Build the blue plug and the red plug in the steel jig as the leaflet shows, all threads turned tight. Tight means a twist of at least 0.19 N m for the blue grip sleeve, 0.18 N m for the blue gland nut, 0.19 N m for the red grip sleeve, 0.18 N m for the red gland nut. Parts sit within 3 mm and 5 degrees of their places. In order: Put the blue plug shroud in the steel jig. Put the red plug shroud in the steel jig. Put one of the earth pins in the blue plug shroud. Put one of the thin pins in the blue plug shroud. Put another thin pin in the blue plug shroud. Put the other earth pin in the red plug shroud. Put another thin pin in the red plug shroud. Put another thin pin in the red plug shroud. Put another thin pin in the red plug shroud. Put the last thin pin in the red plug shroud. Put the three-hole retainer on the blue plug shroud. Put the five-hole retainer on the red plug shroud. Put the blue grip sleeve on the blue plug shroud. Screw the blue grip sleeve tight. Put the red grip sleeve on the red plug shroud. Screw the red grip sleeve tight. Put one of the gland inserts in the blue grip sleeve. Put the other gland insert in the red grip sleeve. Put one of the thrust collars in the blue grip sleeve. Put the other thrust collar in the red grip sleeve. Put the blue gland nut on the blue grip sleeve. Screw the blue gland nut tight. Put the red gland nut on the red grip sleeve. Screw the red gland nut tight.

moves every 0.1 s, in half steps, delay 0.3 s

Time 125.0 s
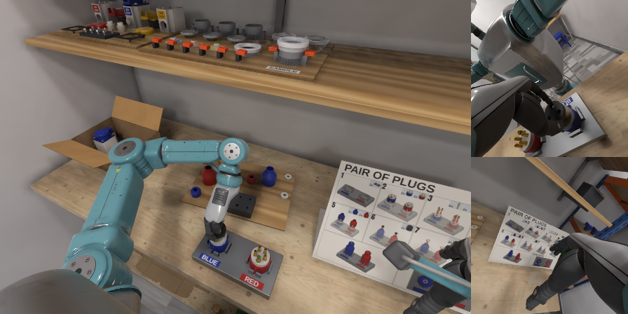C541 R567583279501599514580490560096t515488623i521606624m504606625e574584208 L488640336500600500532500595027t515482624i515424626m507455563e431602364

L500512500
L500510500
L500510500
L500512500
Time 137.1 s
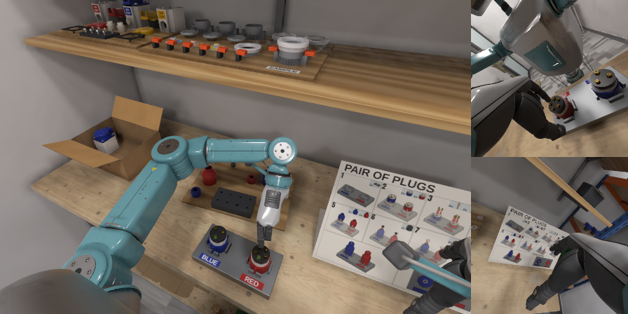C541 R567583279501599514580490560096t515488623i521606624m504606625e574584208 L519636331500600500524500597037t515490624i515417625m507457574e460598361

hold
Lt500501500i501499500m500500501
Lt500505501i502493501m499499512
Lt500513501i504487501m498488533
Lt500518499i505481499m498460546
Lt500516498i504487499m499441536
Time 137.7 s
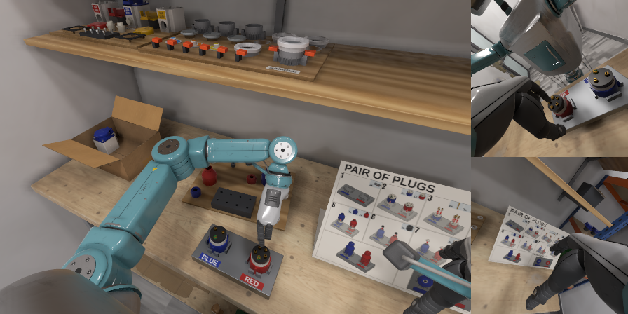C541 R567583279501599514580490560096t515488623i521606624m504606625e574584208 L519636332500600500524500597038t515490624i515416625m507457575e460598361

Li503491498m500457517
Li501497499m500477502
Lm500489499
hold
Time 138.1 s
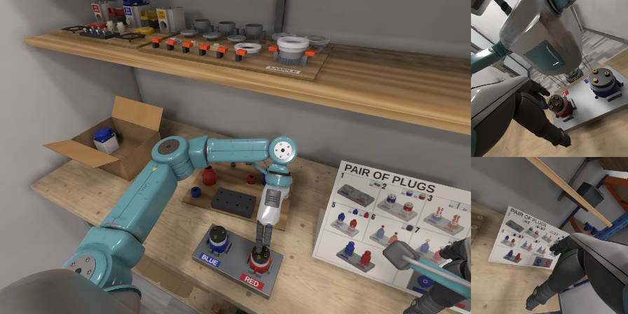C541 R567583279501599514580490560096t515488623i521606624m504606625e574584208 L519636332500600500524500597091t515510624i520396625m504410625e460598361

Lm500496500
L500494509500494500500t500495501i500509501m500508500
L503484523500482500500t500490501i500515501m500513500
L507480541500468500500t500486501i500513500m500512500
